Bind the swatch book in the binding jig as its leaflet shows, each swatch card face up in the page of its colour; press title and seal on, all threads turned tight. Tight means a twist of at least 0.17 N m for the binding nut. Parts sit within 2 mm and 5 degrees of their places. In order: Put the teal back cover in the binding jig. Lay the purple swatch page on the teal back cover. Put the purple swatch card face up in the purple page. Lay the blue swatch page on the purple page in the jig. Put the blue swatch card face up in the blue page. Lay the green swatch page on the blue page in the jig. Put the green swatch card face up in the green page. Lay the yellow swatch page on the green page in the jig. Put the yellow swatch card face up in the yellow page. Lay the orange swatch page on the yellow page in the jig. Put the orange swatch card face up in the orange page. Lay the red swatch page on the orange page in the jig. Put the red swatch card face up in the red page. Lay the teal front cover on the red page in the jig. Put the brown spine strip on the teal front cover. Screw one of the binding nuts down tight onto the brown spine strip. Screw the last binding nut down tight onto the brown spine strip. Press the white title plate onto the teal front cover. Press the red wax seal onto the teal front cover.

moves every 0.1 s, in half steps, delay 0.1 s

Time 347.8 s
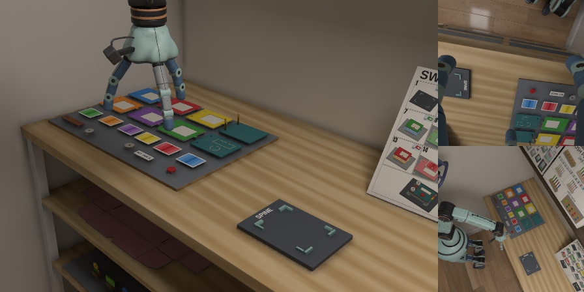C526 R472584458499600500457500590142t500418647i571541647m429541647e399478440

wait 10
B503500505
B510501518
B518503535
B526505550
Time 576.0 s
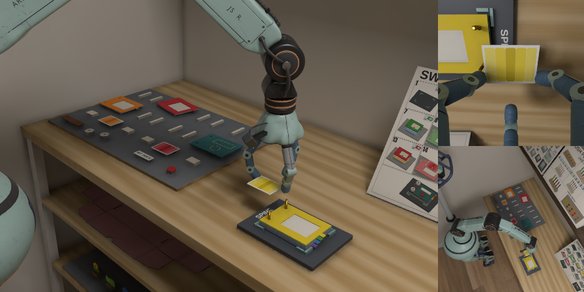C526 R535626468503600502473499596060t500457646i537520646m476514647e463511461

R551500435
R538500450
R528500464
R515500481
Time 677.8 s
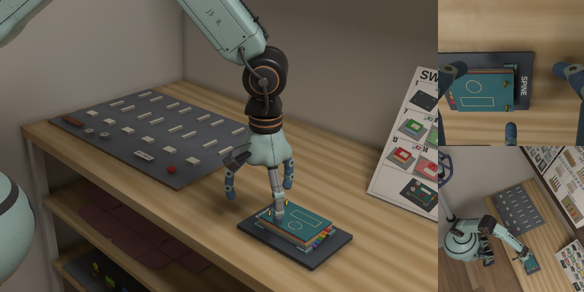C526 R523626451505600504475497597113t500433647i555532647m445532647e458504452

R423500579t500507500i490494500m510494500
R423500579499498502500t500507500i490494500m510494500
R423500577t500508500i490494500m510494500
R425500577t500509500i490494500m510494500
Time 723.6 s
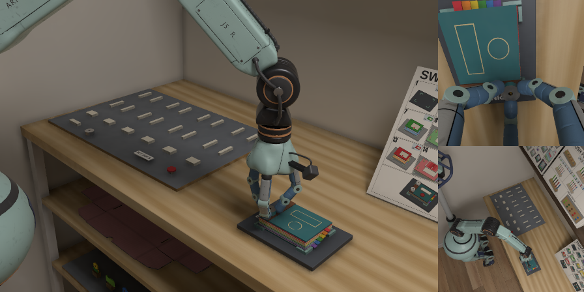C526 R527631449500600500401500483019t500482646i515509646m485508645e463510453

hold
Rt500508497i491493495m508493495
Rt500503499i496497498m504497498
Rt500499500i501500500m499500500
Rt500497500i502502500m498501500
Ri502501500m498501500
hold
R500500500500496500500
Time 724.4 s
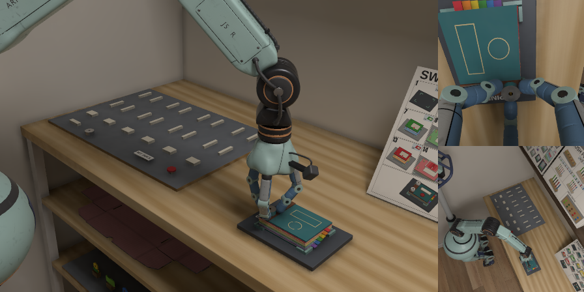C526 R527631449500600500402500482024t500479646i517510646m483509646e463510453

R500500500500458500500t500501500
R500500500499412502500
R499498498498390501500
R499496498498386499500
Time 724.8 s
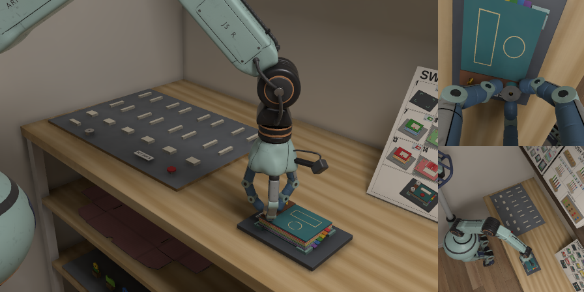C526 R527631449500600499419499442025t500480646i518510646m483509646e463510453

R498498499500386500500
R498500499499384502500
R500500500499384502500
R500500500499384502500
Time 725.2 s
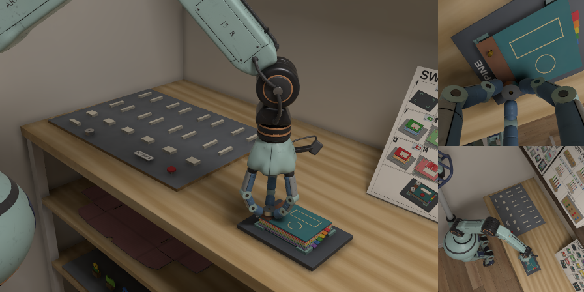C526 R527631448500600499492499400025t500480646i518510646m483509646e463510453

R500500500498384499500t500499500i501501500m499501500
R500500500500384500500
R500500500499384502500
R501500498498382501500t500499500
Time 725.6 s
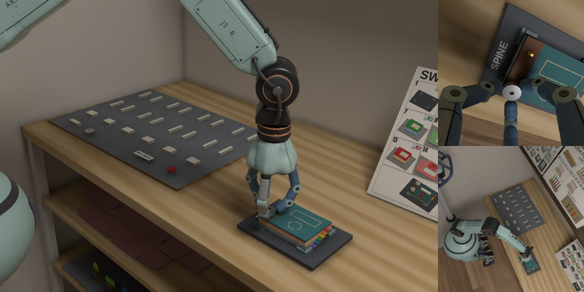C526 R527631448500600500572500431026t500479646i518511646m482510646e463510453

R500500500498384499500i501500500m499501500
R499500502499384502500m499501500
R500500500499384502500t500499500m499501501
R500500500499384502500
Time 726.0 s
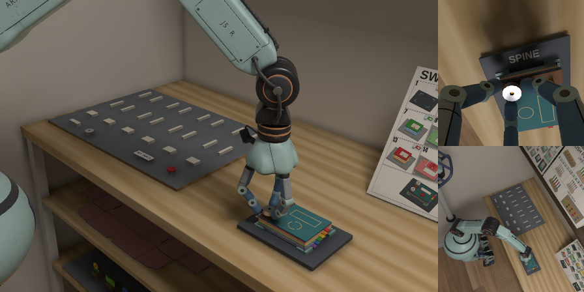C526 R527631448500600499599500512028t500478646i519511646m481511646e463510453

R500500500498384499500
R500500500498384499500
R500500500499384502500
R500500500499386502500
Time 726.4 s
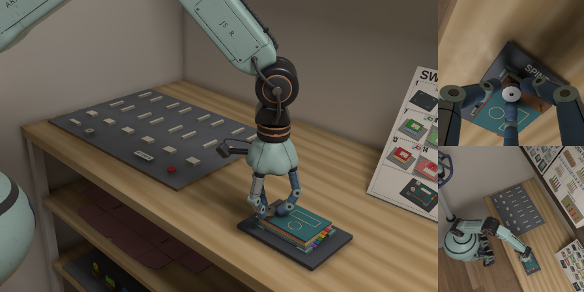C526 R527631448500600500553500585029t500477646i519511646m481511647e462509453

R500500500498384501500
R500500500498384499500
R500500500500384500500
R500502500499384502500
